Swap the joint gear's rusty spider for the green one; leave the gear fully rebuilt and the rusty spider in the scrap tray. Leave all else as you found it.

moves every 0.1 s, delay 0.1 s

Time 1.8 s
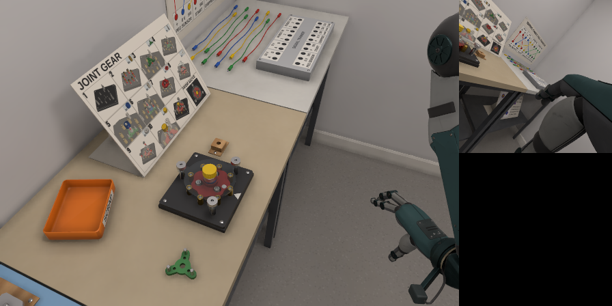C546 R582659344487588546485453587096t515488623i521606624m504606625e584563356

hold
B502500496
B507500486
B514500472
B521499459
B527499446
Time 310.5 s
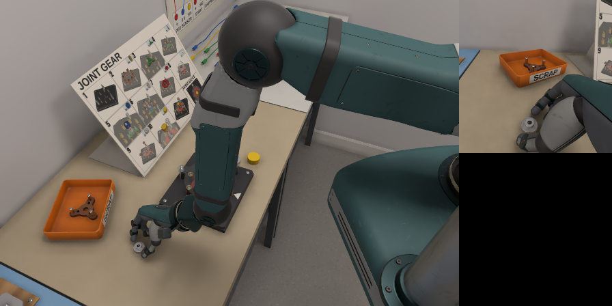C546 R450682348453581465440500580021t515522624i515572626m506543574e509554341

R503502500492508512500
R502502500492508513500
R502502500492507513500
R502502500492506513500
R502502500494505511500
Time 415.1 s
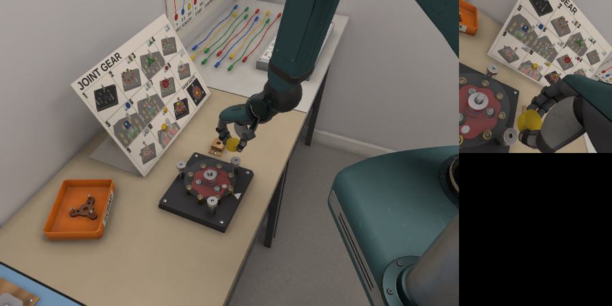C546 R502654401500600501429499570026t515527624i524569625m507569625e543517366

R471507471499491500500
R478511479500493500500
R488513489
R496512495
R499508498
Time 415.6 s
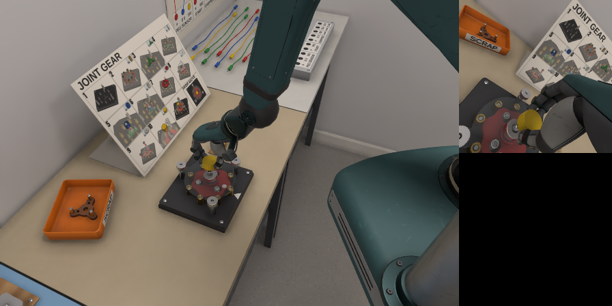C546 R490657389500600501419500559026t515527624i524569625m507569625e534520360

hold
hold
hold
R501502500
R501504500
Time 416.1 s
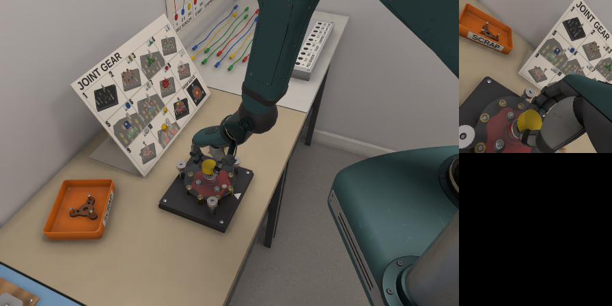C546 R489660389500600501419500559026t515527624i524569625m507569625e533522361

R501506500
R500506500
R500504500
hold
hold
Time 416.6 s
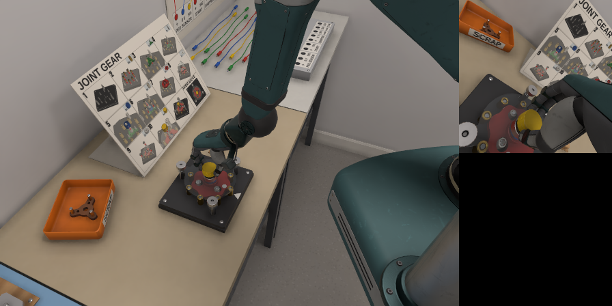C546 R489662389500600501419500559026t515527624i524569625m507569625e532524362

R501503500
R500507500
R500507500
R500505500
R501505500
hold
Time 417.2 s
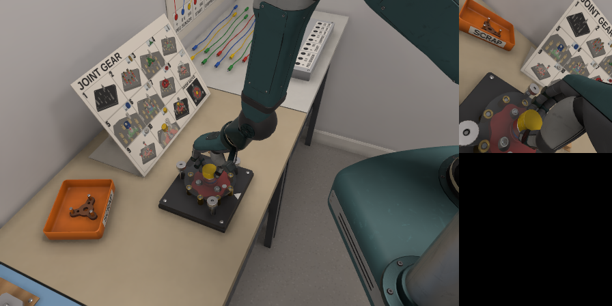C546 R489664389500600501419499559026t515527624i524568625m507569625e531526362

hold
R500501500
R500497500
R500496500
R501495500
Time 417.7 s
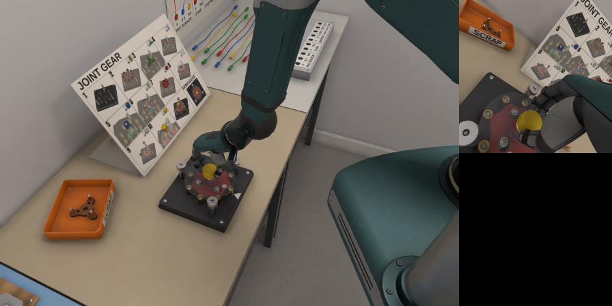C546 R489663389500600501419500559026t515527624i524568625m507569625e531525362

hold
R500498500
hold
Ri498481495
hold
R500501500
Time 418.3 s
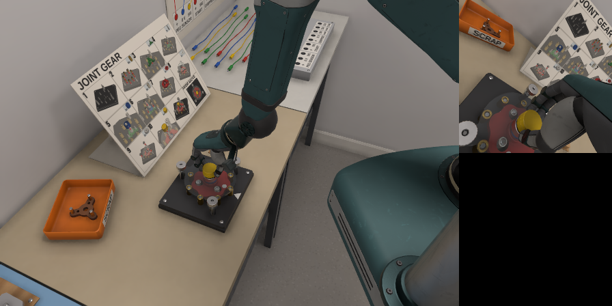C546 R490663389500600501419500559027t515527624i524568625m507569625e532525362

R500503500t503532487i497482494m499484493
R500503499t503530489i497484495m499485494
Rt503528489i497485495
R501501500t503528490m499486495
R501501500t503527491
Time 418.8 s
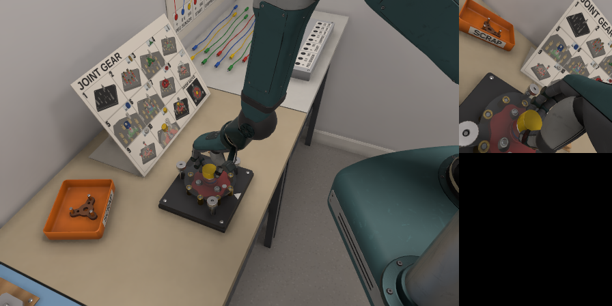C546 R489664389500600501419500559027t515526624i524568625m506569625e531525362

Rt504529489
Rt504531488i497484495m500485494
Rt503524492i498488497m500489496
R501500500t501508498i499496499m500496499
Rt500499500i500501500m500501500
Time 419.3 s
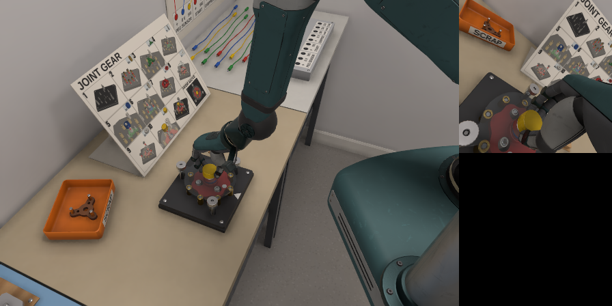C546 R489664389500600501419499559027t515526624i524568625m506569625e531526362

R500499500t500497500i500503500m500503500
R500498500t500495500i500504500m500505500
R500492500t500482500i500517500m500517500
R500485500t500480500i500520500m500520500
R501473500t500486500i500513500m501513500
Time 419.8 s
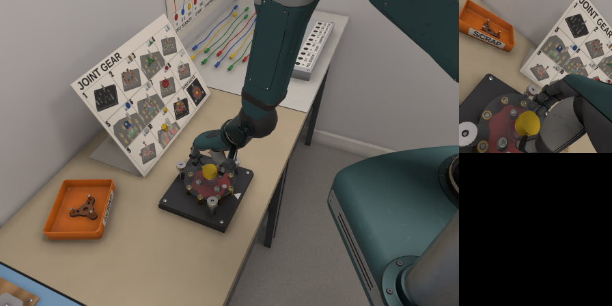C546 R489661389500600501419500559052t515514624i524581626m506581625e532524362

R504464500500501500500
R508457502500502500500
R513455503500502500500
R519458503500503500500
R523464504499504500500
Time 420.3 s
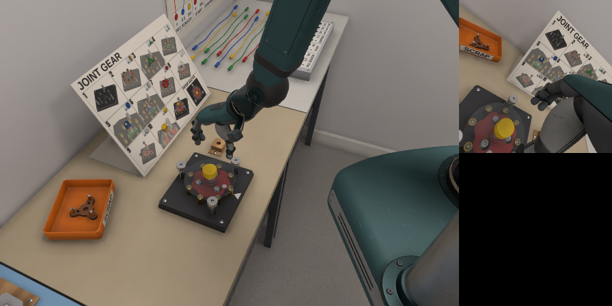C546 R493641389499600501421499561070t515504624i524589626m507590625e543509355

R523475504499505499500
R520485504499504499500
R512494503
R504498502500501500500
hold
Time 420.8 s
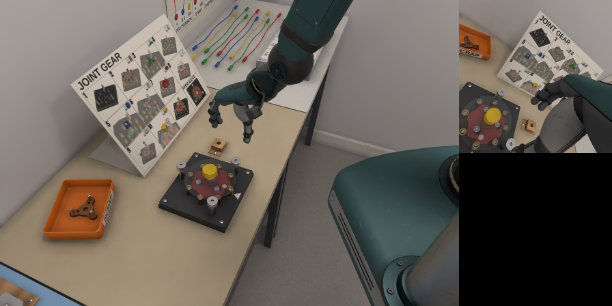C546 R502632390500600500425500566070t515504624i524589626m507590625e554499350

R501500501
hold
hold
hold
hold
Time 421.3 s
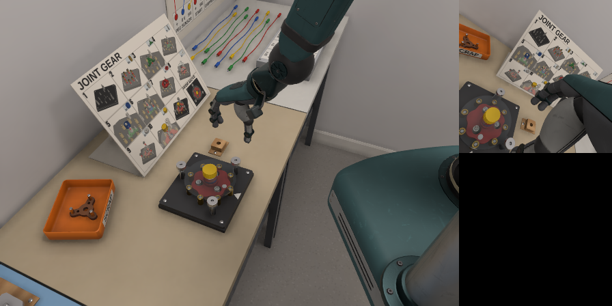C546 R503632391500600500425500566070t515504624i524589626m507590625e554499350

hold
hold
hold
hold
hold
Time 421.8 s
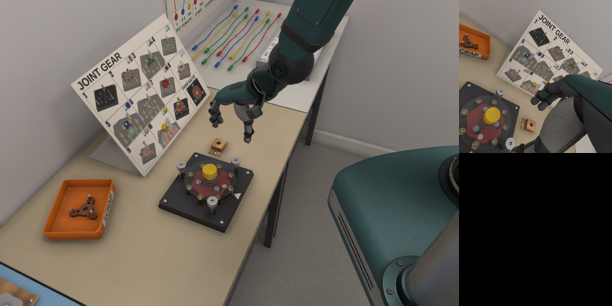C546 R503632391500600500425500566070t515504624i524589626m507590625e554499350

done
